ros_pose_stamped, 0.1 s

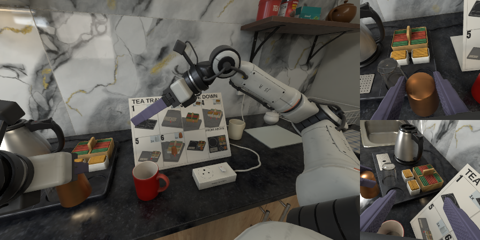R 476 -273 256, 71 41 -57, 50 -87 0, 93. L 504 -61 158, 68 -36 -64, -47 -88 -1, 53. Base. Head -46 24. Camera 134 -67 407, 63 -66 -41, -72 -69 0
right_pose: {position: {x: 0.4762, y: -0.2729, z: 0.2558}, orientation: {x: -0.857, y: -0.228, z: -0.448, w: 0.117}}
right_gripper: {position: 0.0934}
left_pose: {position: {x: 0.5045, y: -0.0607, z: 0.1576}, orientation: {x: 0.879, y: -0.221, z: 0.411, w: 0.099}}
left_gripper: {position: 0.0535}
base: {forward: 0.0000, left: 0.0000, turn_left: 0.000}
head: {pan: -0.810, tilt: 0.420}

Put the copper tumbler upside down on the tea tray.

right_pose: {position: {x: 0.4761, y: -0.2728, z: 0.2557}, orientation: {x: -0.857, y: -0.228, z: -0.447, w: 0.117}}
left_pose: {position: {x: 0.5135, y: -0.0658, z: 0.1556}, orientation: {x: 0.879, y: -0.220, z: 0.411, w: 0.100}}
left_gripper: {position: 0.0443}
